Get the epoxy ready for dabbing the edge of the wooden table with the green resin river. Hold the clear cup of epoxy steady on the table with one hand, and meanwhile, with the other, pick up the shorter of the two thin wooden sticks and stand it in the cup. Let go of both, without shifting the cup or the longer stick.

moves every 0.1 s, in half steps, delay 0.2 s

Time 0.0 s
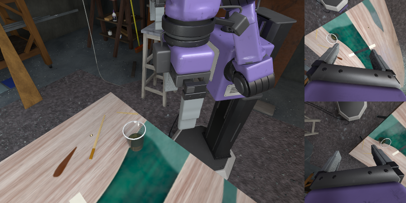C543 R501553420500600500518500402094e520523498 L510556312500600500518500402094e552518382

hold
R495510497501502503500 L498508503501504503500
R486524488499502504496 L495522507501508506500
R473548479500506510500 L493544514503516509500e513498516
R460572470500508514483 L488564521506524516500e523494516
R452592464500510517500 L486584527508530520500e530490516
R448606459499510519482 L485598529509534523500e538486509
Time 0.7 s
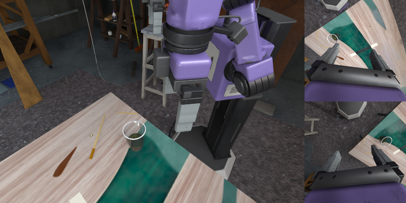C543 R498559417496600500515501401077e518525496 L509562314496600502511502401094e554518384

R446612458498510520500 L485606533507538525500e534488504
R448618459498510520483 L486612534507538525500e524490500
R450620460498512520500 L487614537507540525500e515494496
R451622462499512519488 L487614537507538525500e506496487
R453622463499512519500 L485614536509538526500e501496477
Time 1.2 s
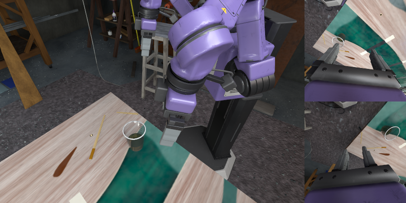C543 R487582409482598501507502400042e510532491 L506583320481598510485507401094e559516385

R455624467501510520500 L485614536509538526500e496496463
R458626469500510522500 L484612537509540526500e491496450
R459628472500510522500 L483610539507540525500e488498440
R464630475498510520500 L480604540506538526500e483500430
R467630477498512520497 L479602541507538525500e478506422
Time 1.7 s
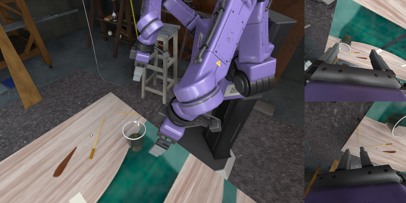C543 R478607402470595502499502400030e504540483 L502606327468592523457507410094e559515378

R474624482498510520500 L477592540507536525500e475510420
R480614486499510519500 L477578537507534522500e476516423
R486594493499508516500 L478562531506528519500e478516434
R491576496498508513500 L483546525504522515500e482516449
R496554499500506510500 L488532518504516512500e486512464
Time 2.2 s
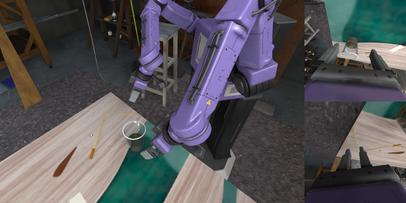C543 R473631398458591504492501400027e500549473 L497624335461585536436503424094e554517362

R497536501 L491520513502510508500e491508474
R499520502499502504500 L494512508501506506500e494506484
R500510500
R500506500
R500502500
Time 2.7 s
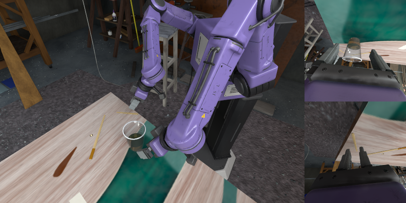C543 R473639398453588505489500401027e499552470 L495629338459582540430500429094e552519357

hold
hold
R500510500 L494502505507500505500
R500522500 L485504514512500511500
R499540502 L476510525519500518500
R497550501 L467516533525500524500
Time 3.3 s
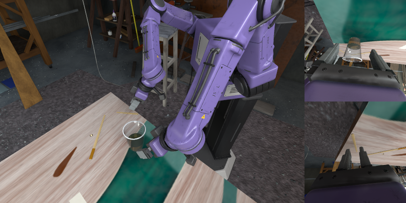C543 R473640398453588505489500401027e499553470 L494629338457580542430500429094e553519355

R499552502 L462520542528500526500
R500544500 L457524545530500528500
R500534500 L452526549530500528500e486554410
R500524500 L449528553530500528500e481564414
R500516500 L453528550523500523500e475560434
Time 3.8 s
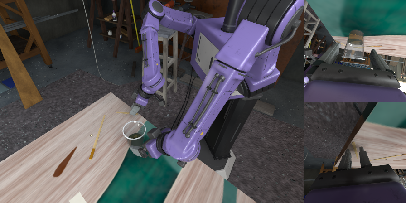C543 R472649398453588505489500401027e498557468 L487632345446565554429500429094e554524342

L458528544516498516497
L467522533
L477518526502500504497
L485510514
L493506507500500500497
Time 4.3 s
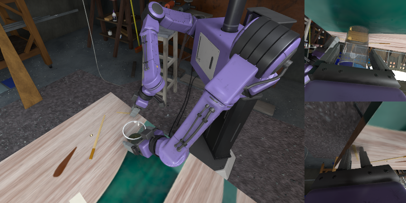C543 R472651398453588505489500401027e498559467 L478638354438550561430500429088e549536329

hold
L499502502500500500497
hold
L499502502500500500497
hold
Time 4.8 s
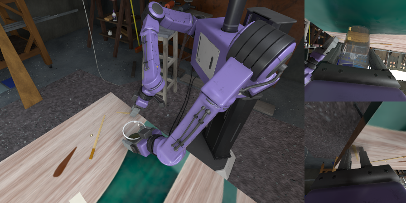C543 R472651398453588505489500401027e498559467 L477639355438550561430500429082e548536329

hold
R500504500500500500489 L500500500500500500497
R500502500500500500473
hold
hold
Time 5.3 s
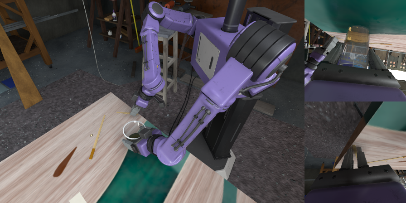C543 R472651398453588505489500401008e498559467 L477639355438550561430500429080e548536329

hold
R500500500
R500488500
R500472500
R500448500
R500436500
R500440500
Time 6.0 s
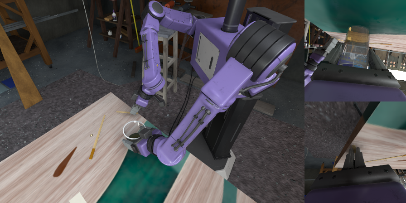C543 R472647398453588505489500401008e498557468 L477639355438550561430500429079e548536329

R500454500
hold
R499488502
hold
R500498500
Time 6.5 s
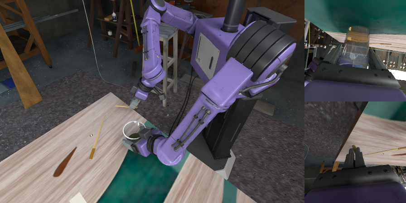C543 R472639398453588505489500401008e499552470 L477639355438550561430500429079e548536329

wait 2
R501486491496506495500
R504472481492512490500
R508454467486520485500
R512442455482526480500
R515432443477532477500
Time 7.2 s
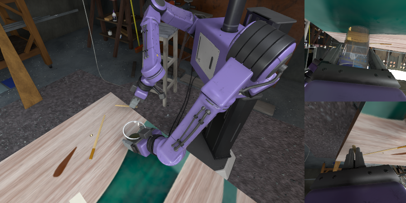C543 R473636396456590505485498401008e500552470 L477639355438550561430500429079e548536329

R515428435475534476500
R516430431474536475500
R517432429474534475500
R518438428474536475500
R517440426474536475500
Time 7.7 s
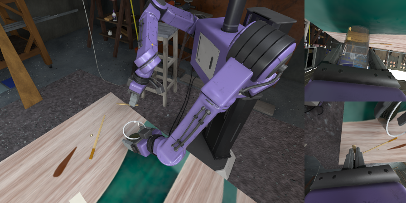C543 R476622384471596499463488408008e501553466 L477639355438550561430500429079e548536329

R518446425474536475500
R515448425474536475500
R515454428472534474500
R514458430472534474500
R512464433472534474500
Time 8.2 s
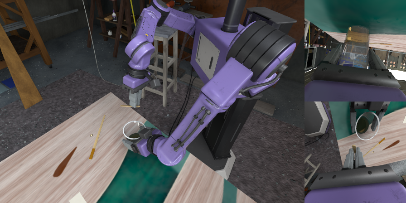C543 R480611369488598487438482423008e503556458 L477639355438550561430500429079e548536329

R511468435474536475500
R508476440474536475500
R507480444474536475500
R502488451474536475500
R499492456474536475500
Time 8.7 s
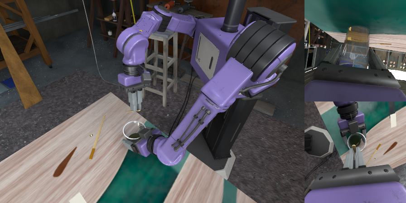C543 R483604356501596471419484444008e505561452 L477639355438550561430500429079e548536329

R497500462474536475500
R494506469474536475500
R491514477472536474500
R490524486474534475500
R489550498481524482500
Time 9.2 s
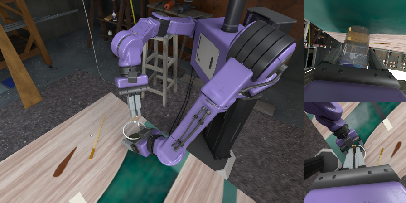C543 R483604348508588454405492469008e502567454 L477639355438550561430500429079e548536329

R492580509488514489500
R495600514
R498604513
R500592510
R500578507
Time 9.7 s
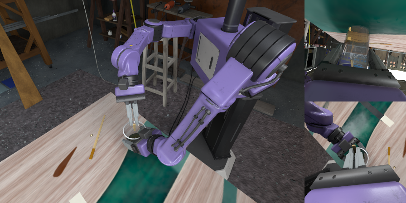C543 R481616348510582443402500482008e496577461 L477639355438550561430500429079e548536329

R499558504
R501542503
R502526501
R500516500
R500508500
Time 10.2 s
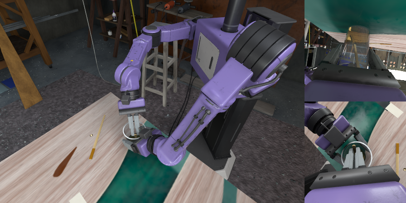C543 R481630349510582443402500482008e495583462 L477639355438550561430500429079e548536329

hold
hold
hold
R500500500500500500510
hold
